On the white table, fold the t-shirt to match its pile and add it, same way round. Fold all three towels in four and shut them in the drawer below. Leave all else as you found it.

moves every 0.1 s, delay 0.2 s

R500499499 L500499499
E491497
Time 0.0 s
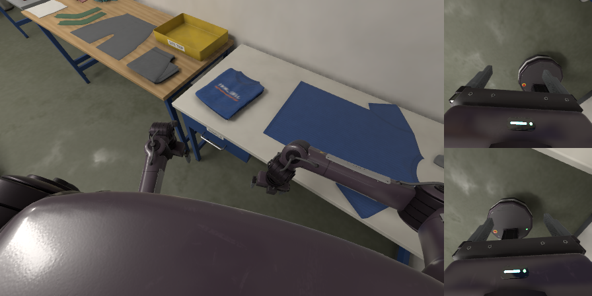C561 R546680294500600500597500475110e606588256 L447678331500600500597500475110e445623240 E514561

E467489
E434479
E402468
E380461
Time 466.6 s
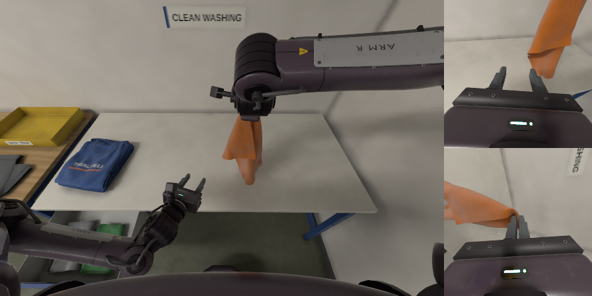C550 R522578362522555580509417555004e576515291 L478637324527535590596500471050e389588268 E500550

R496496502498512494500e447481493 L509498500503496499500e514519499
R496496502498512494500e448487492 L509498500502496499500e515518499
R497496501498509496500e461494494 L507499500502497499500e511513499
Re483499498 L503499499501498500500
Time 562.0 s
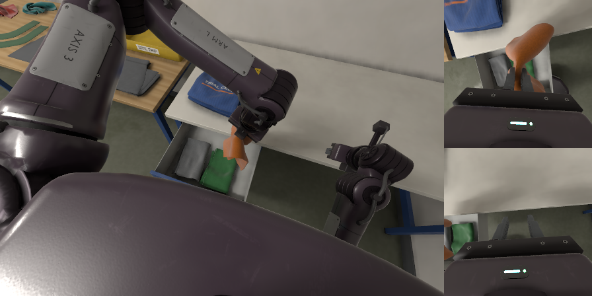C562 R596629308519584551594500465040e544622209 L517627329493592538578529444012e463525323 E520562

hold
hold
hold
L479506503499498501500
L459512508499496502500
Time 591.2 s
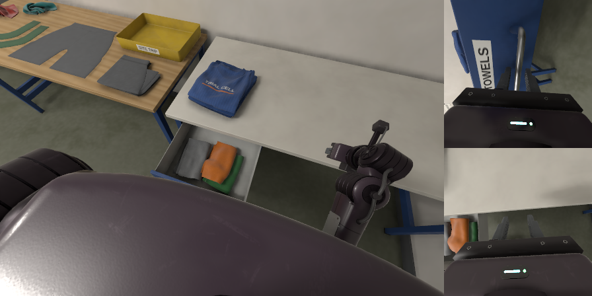C562 R596629308519584551594500465040e545622210 L469706287532542585485591460029e412611235 E520562

L500500499500500500493
hold
L500499500500500500494
hold
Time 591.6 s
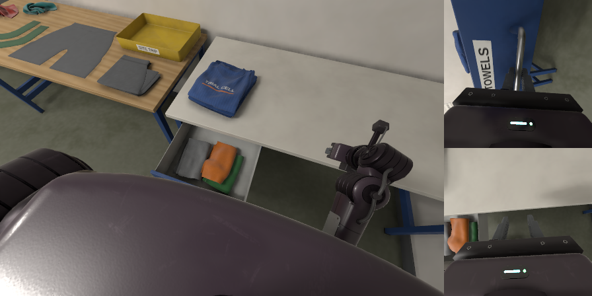C562 R596629308519584551594500465040e545622210 L469706287532542585485591461015e413612235 E520562

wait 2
L500500499500500500496
L500500500
L501500502
L502500505
L503500508
L504500511
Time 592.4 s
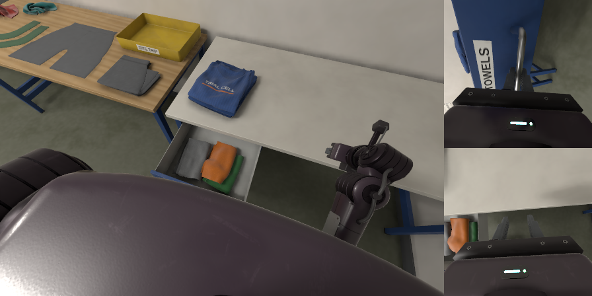C562 R596629308519584551594500465040e545622210 L470705287532542585485591461012e413612236 E520562

L505500513
L505500515
L506500517
L507500518
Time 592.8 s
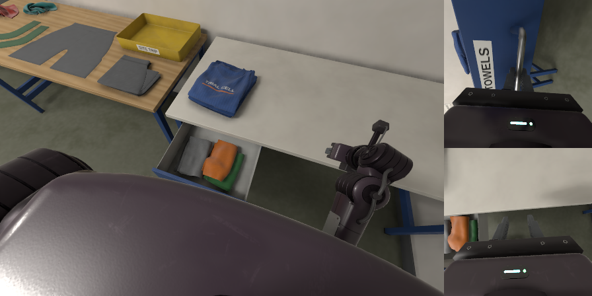C562 R596629308519584551594500465040e545622210 L471705292532542585485591460012e413612238 E520562

L507500520
L508500521
L508500522
L509500524
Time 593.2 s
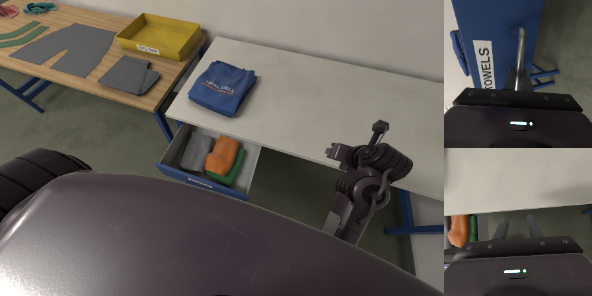C562 R596629308519584551594500465040e545622210 L474705299532542585485591460012e413613242 E520562

L509500525
L509500526
L509500526
L510500527
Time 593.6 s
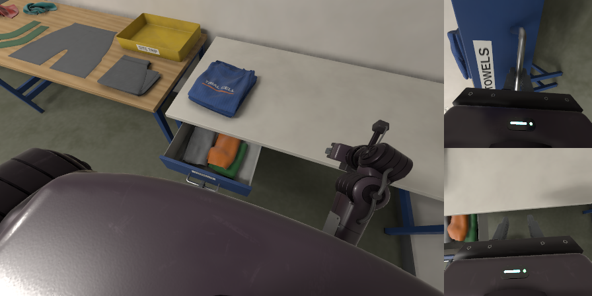C562 R596629308519584551594500465040e545622210 L477705309532542585485591460012e415615246 E520562

L510500528
L510500528
L510500528
L510500528
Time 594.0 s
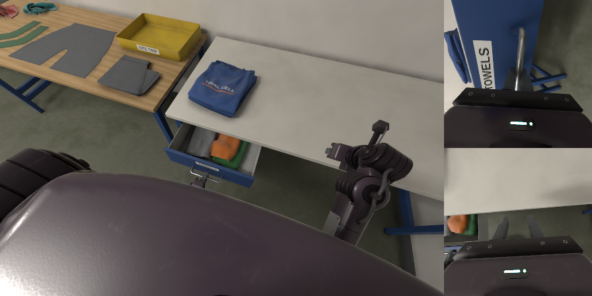C562 R596629308519584551594500465040e545622210 L482705320532542585485591460012e417616251 E520562

L510500528
L510500527
L509500527e510503517
L509500526
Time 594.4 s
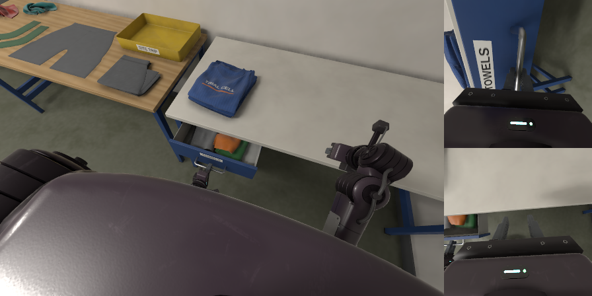C562 R596629308519584551594500465040e545622210 L486705332532542585485591460012e421618256 E520562

L509500526
L508499524
L508499523
L507499522
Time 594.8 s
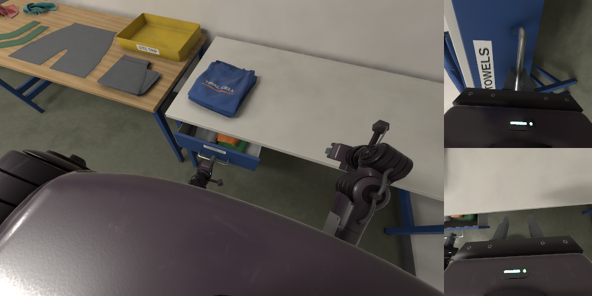C562 R596629308519584551594500465040e545622210 L491705344532542585485591461012e426619263 E520562

L507499520
L506499518
L506499517
L505499516
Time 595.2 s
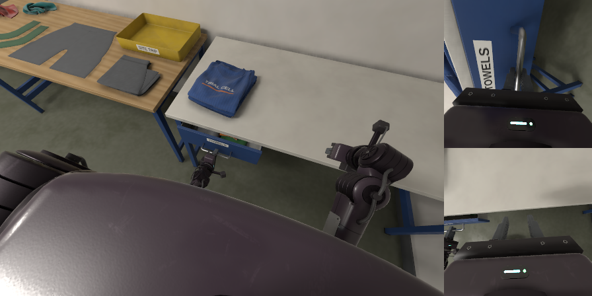C562 R596629308519584551594500465040e545622210 L493705352532542585485591461012e430619267 E520562

L504499514
L504499511
L503499509
L502499508
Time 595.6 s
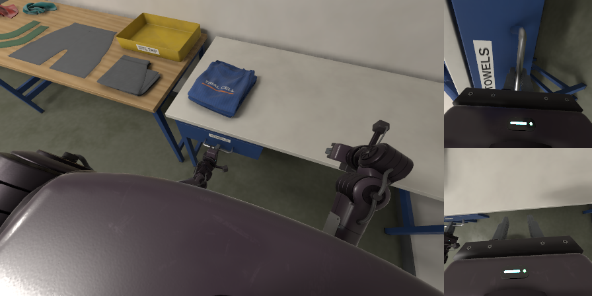C562 R596629308519584551594500465040e545622210 L496705358532542585485591461012e434619270 E520562

L502499506
L501499504
hold
hold
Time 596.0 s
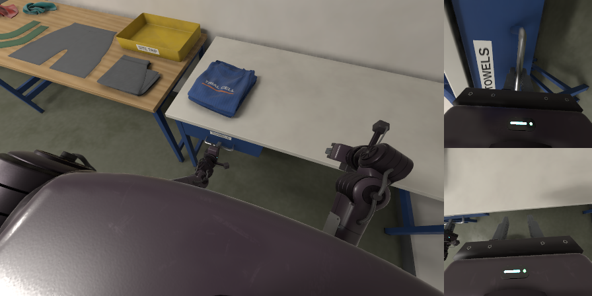C562 R596629308519584551594500465040e545622209 L497705361532542585485591461012e436619271 E520562

L500499502
L501499503
L501499505
L501499506
hold
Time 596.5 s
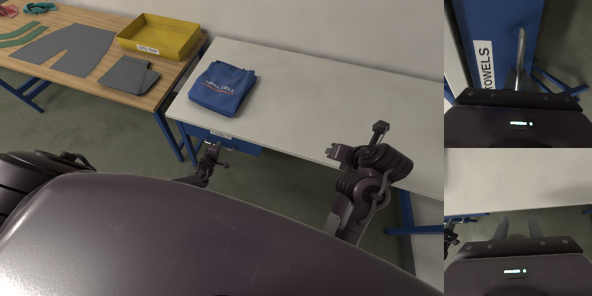C562 R596629308519584551594500465040e545622210 L497705361532542585485591460012e436619272 E520562

hold
L500499503
L500499501501500500524
hold
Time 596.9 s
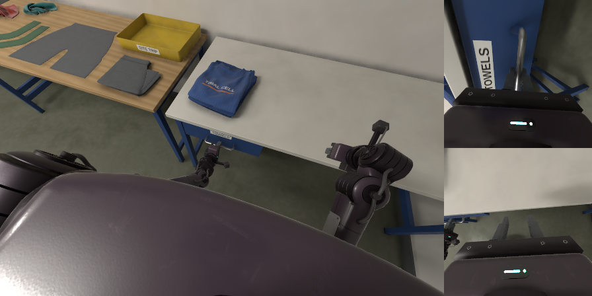C562 R596629308519584551594500465040e545622210 L497705361532542585485591460012e436619272 E520562

L500499500
hold
hold
L500500499500500500500
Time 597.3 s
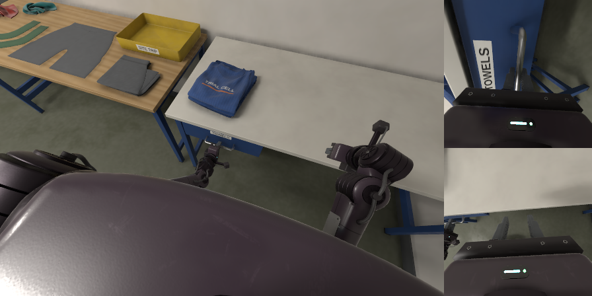C562 R596629308519584551594500465040e545622209 L497705361532542585485591461028e436619271 E520562

L499498496
L495492484
L490486471
L487484466
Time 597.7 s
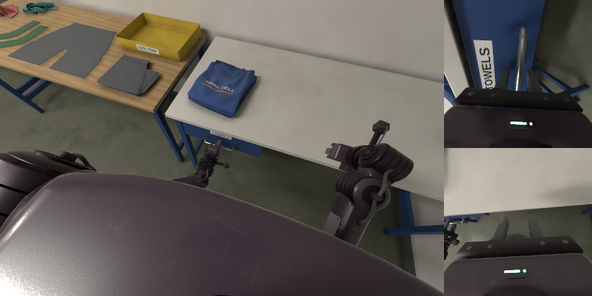C562 R596629308519584551594500465040e545622209 L495703357532542585485591460036e433619269 E520562

L487483466500500500540
L488481467500500500540
L489479467501500500540
L488478467501500500540e474489489
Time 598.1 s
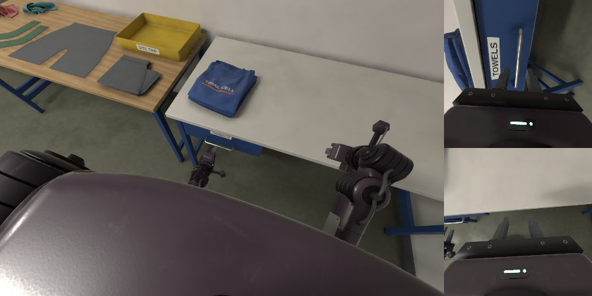C562 R596629308519584551594500465040e545622209 L490695342532543585485590460036e419616262 E520562

L488477467500500500540
L488478468500500500530
L489478468
L489478468
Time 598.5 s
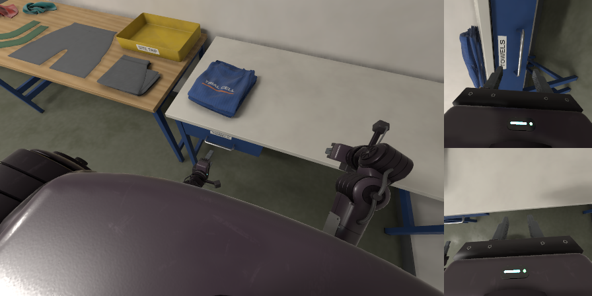C562 R596629308519584551594500465040e545622210 L485687330532543585485590460076e407610257 E520562

L490480470
L494487481
hold
L500500500
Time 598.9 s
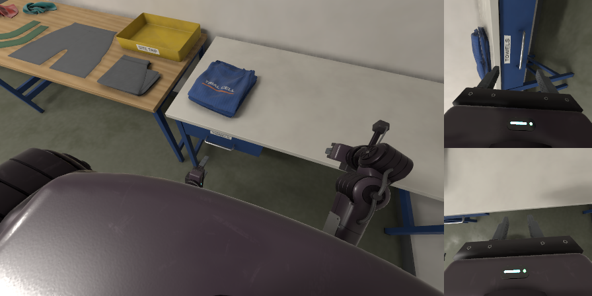C562 R596629308519584551594500465040e545622210 L481679319532543585485590460080e400605253 E520562

L500500500
hold
hold
hold
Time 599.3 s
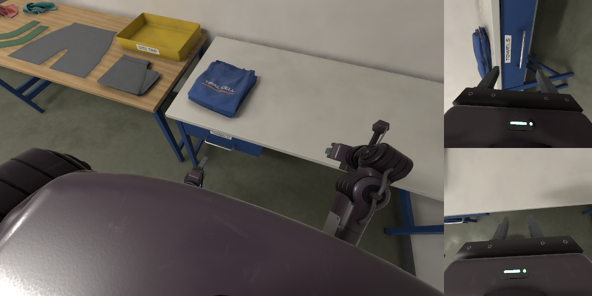C562 R596629308519584551594500465040e545622210 L481679319532542585485591460080e400605253 E520562

hold
hold
hold
hold
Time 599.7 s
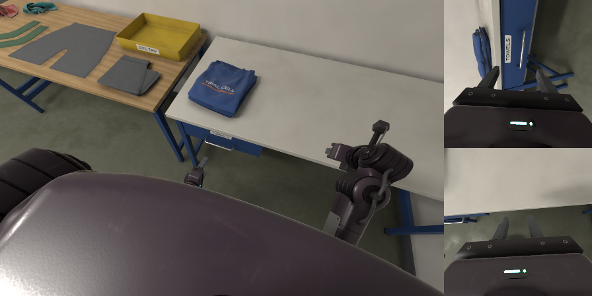C562 R596629308519584551594500465040e545622210 L481679319532542585485591460080e400605253 E520562

hold
hold
hold
hold
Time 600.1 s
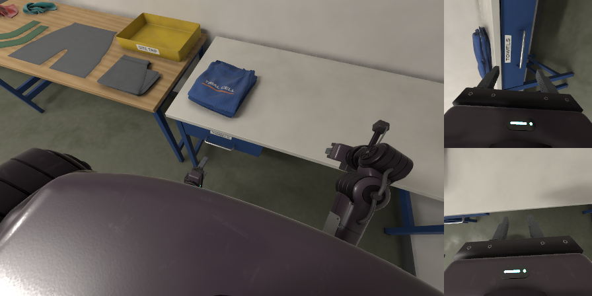C562 R596629308519584551594500465040e545622210 L481679319532542585485591460080e400605253 E520562

done
